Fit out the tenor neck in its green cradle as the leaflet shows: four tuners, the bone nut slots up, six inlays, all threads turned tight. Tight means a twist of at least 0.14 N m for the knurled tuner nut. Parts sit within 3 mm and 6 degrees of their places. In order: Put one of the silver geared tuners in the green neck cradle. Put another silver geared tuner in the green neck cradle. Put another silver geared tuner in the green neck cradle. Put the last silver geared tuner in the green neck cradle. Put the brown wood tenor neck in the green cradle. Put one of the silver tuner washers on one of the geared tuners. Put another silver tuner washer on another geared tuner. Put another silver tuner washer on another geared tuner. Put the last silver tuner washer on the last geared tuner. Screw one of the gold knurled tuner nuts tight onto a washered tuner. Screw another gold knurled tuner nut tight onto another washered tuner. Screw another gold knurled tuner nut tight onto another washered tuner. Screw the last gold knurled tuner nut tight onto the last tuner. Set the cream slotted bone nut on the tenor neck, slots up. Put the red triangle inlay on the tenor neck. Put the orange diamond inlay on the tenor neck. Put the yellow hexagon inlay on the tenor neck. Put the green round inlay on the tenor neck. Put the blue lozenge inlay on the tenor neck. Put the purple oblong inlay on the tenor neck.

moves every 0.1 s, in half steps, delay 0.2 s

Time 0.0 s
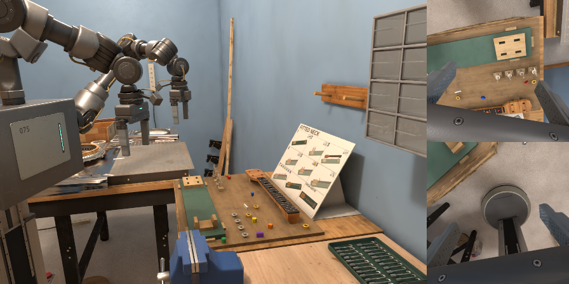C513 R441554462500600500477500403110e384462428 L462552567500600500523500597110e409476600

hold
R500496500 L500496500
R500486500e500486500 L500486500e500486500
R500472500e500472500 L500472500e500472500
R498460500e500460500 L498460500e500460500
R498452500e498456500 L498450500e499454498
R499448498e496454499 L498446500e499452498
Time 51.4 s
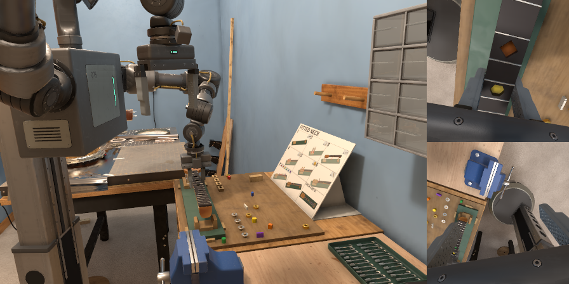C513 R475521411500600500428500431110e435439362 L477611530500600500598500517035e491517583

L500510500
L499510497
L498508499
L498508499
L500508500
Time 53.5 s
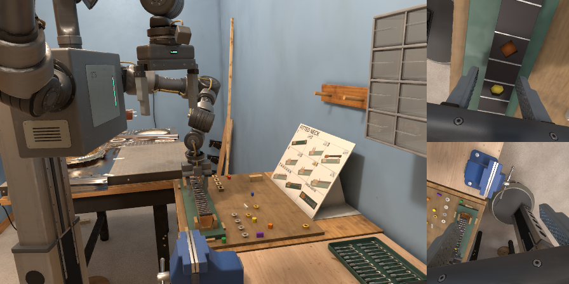C513 R475521411500600500428500431110e435439362 L477618530500600500598500517053e490523583

L511438492e510444493
L532444475e516432474
L555458457500500500479e519434454
L576486441e522464439
L586512434
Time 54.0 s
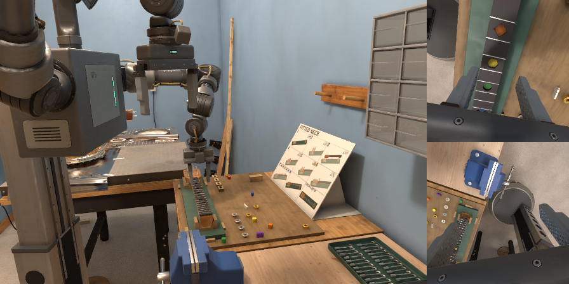C513 R475520411500600500428500431110e435439362 L482604526500600500598500517053e492511581

L587534432
L582548439
L572562445
L560568453
L539562469
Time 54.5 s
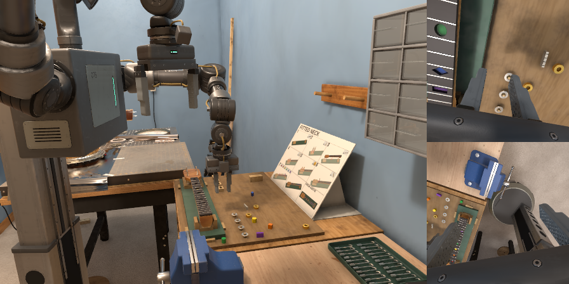C513 R476521411500600500428500431110e435439362 L504610510499600500598501518032e496510564

L520548485
L506528496
hold
hold
hold
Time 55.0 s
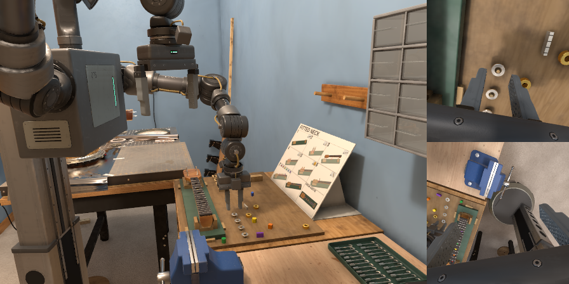C513 R476521411500600500428500431110e435439362 L511622504500600500598500518032e496520553

hold
L501512498
L500524500
L500530500e497512492
L502526501e498512490
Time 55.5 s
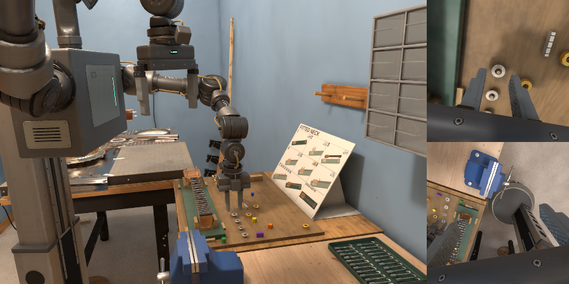C513 R475521411500600500428500431110e435439362 L511623504500600500598500518032e496521553

L500516500
hold
L500500500
L500500500500500500468
hold
hold
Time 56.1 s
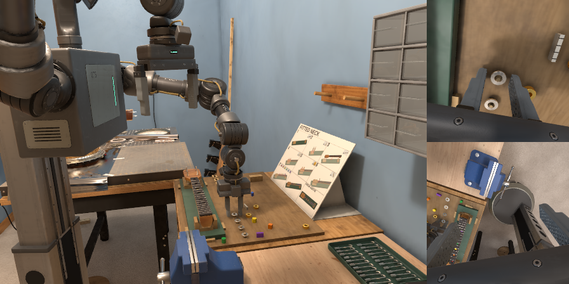C513 R475521411500600500428500431110e435439362 L511629504500600500598500518032e496524552

hold
hold
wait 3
L499478502
L497454507
L483436527
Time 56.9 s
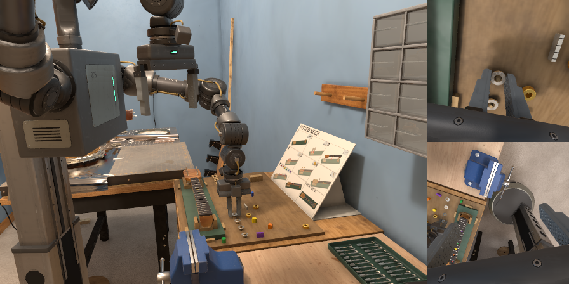C513 R475521411500600500428500431110e435439362 L511629504500600500598500518020e496524551

L464432549
L449438571
L441452583e486460591
L439464588e480466590
L438470590e474474589
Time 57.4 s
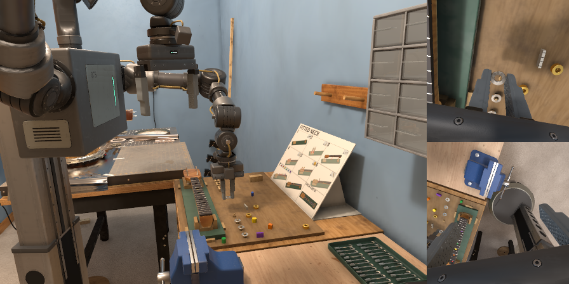C513 R475521410500600500428500431110e435439362 L505614513501600500598499517020e496514565

L436476589e468480593
L435482593e461482592
L435484593e454488593
L432488594e447492595
L435492593
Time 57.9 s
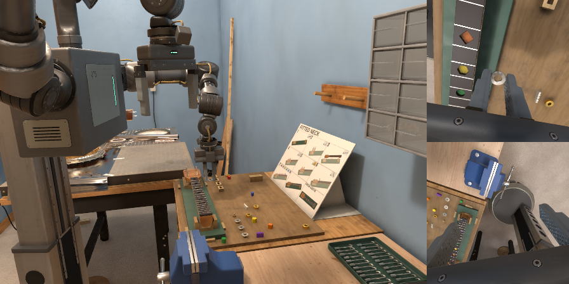C513 R476521411500600500428500431110e435439362 L488606537500600500598500517020e488507590

L435496591
L437500588
L442504581
L458512562
L473518538
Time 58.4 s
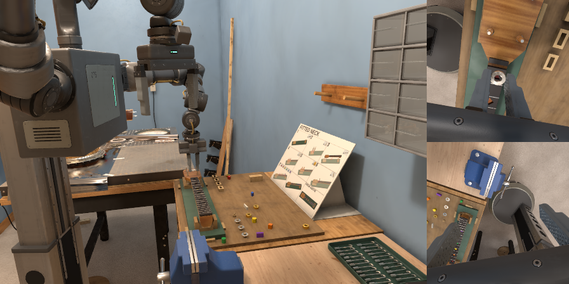C513 R475521411500600500428500431110e435439362 L471604561500600500598500517020e471507615

L488514516
hold
hold
hold
hold
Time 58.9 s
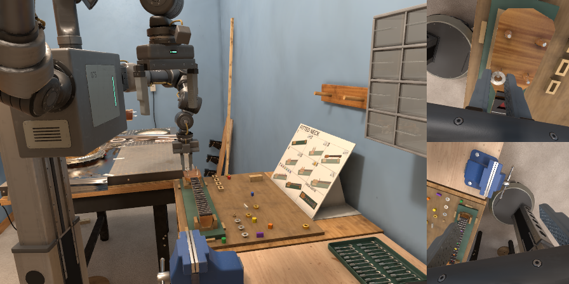C513 R475521411500600500428500431110e435439362 L464607570500600500598500518020e460509624

hold
L499502502
L500506500
L500508500
L500510500
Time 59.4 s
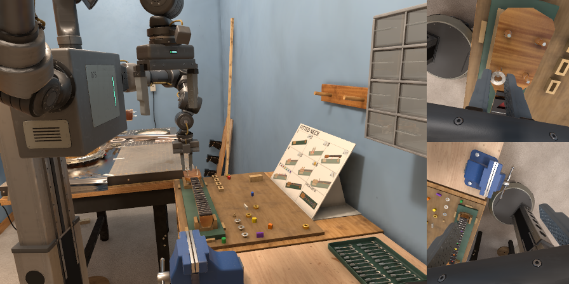C513 R475521411500600500428500431110e435439362 L464607570500600500598500517020e460509624

L500510500
L500510500
L500510500
L500510500
L500510500
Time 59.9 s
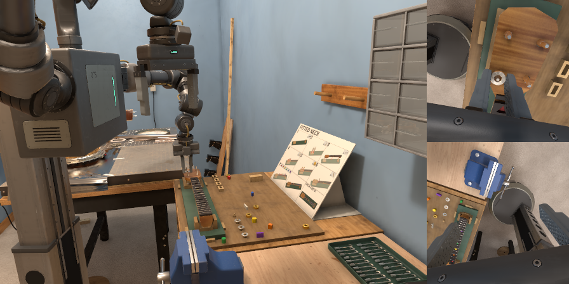C513 R475521411500600500428500431110e435439362 L465610570500600500598500518020e460511624

L500510500
L500508500
L498508499
L498508499
hold
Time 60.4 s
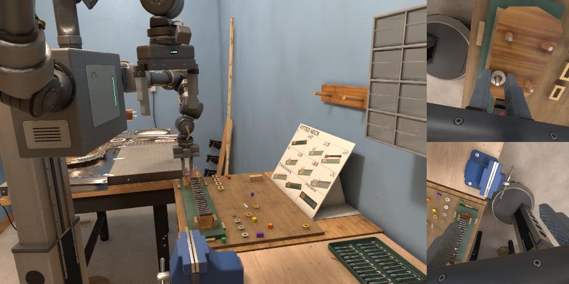C513 R475521411500600500428500431110e435439362 L465612570500600500598500518020e460513624

hold
L500500500500500500510
L500500500500500500508
hold
hold
